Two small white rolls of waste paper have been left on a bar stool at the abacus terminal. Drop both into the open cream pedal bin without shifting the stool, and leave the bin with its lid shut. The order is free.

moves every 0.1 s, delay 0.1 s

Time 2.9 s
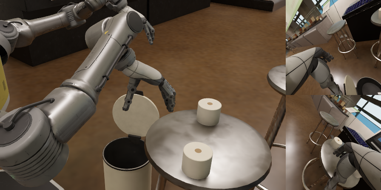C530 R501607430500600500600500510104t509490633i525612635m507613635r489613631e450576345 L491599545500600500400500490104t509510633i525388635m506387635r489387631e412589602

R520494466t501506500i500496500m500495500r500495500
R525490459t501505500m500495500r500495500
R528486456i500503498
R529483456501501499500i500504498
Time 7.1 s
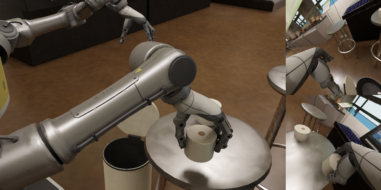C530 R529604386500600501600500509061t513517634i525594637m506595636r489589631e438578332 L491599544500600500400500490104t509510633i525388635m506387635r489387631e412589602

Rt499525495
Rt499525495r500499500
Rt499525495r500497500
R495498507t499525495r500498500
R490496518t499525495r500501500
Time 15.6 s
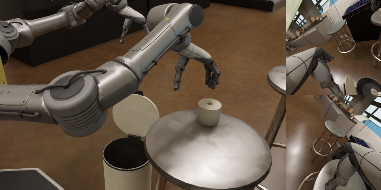C530 R539599447498600501597501525092t510497633i524605635m506605635r488605631e464572374 L491599545500600500400500490104t509510633i525388635m506387635r489387631e412588602

R519495476499501498500
R512497485
R505498493
hold
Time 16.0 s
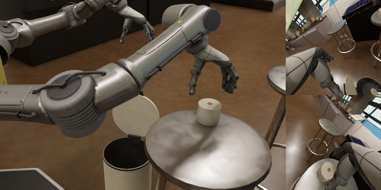C530 R546598439500600500597500524092t510497633i524605635m506605635r488605631e464572373 L491599545500600500400500490104t509510633i525388635m506387635r489387631e412588602

hold
R499500500
hold
hold
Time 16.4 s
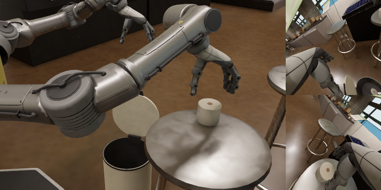C530 R547598439500600500597500524092t510497633i524605635m506605635r488605631e464572373 L491599545500600500400500490104t509510633i525388635m506387635r489387631e412588602

R499500499
hold
hold
hold
R498507499
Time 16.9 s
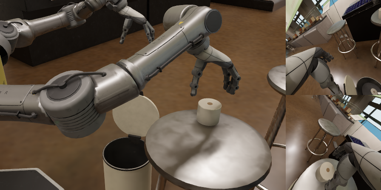C530 R547598439500600500597500524092t510497633i524605635m506605635r488605631e464572373 L491599545500600500400500490104t509510633i525388635m506387635r489387631e412588602

R497516499
R497524499e501518496
R498526499t500503500i500497500m500498500r500499500
R499526499t501506500i500494500m500495500r500495500
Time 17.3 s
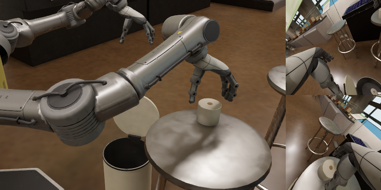C530 R546607439500600500597500524090t510498634i524604635m506604635r488605631e464577371 L491599545500600500400500490104t509510633i525388635m506387635r489387631e412588602

R499524499t501509500i500491500m500492500r500492500
R499519500t502510500i500490500m500490500r500490500
R499514500t502511500i500490500m500490500r500490500
R499507499t502511500i500490500m500489500r500489500
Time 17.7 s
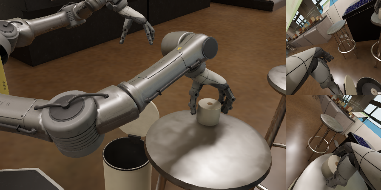C530 R546615439500600500597500524066t512510634i524592635m506593635r488593631e464582369 L491599545500600500400500490104t509510633i525388635m506387635r489387631e412588602

Rt502511500i500490500m500502500r500489500
Rt500505500i500498500m500499499r500496500
Rt501516499i500493500m500495499
Rt502526497i499487499m500491499r500498500
R499498500t502530495i499484498m500491499r500495499
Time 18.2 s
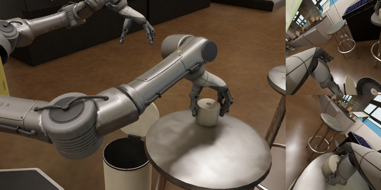C530 R546616439500600500597500524061t512513634i525588636m506592635r488586631e464582369 L491599545500600500400500490104t509510633i525388635m506387635r489387631e412588602

R499488500t502530495i498483498m500490499
R499476500t502530495i498482498m500489499
R499468499t502530495
R498469499t502530494
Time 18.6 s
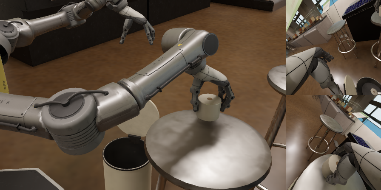C530 R546608439500600500597500524060t512513634i525588636m506591635r488584631e464578370 L491599545500600500400500490104t509510633i525388635m506387635r489387631e412588602

R499480500t502531494
R499492500t502531494
Rt502530494
Rt502530494
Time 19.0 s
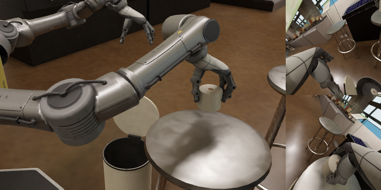C530 R546604439500600500597500524060t512513634i525588636m506591636r488584631e464575371 L491599545500600500400500490104t509510633i525388635m506387635r489387631e412588602

Rt502530494
Rt502530494
R499498499t502530494
Rt502530494r501496500
Rt502530494
R499498499t502530494
Rt502530494
Rt502530494
R494498505t502530494
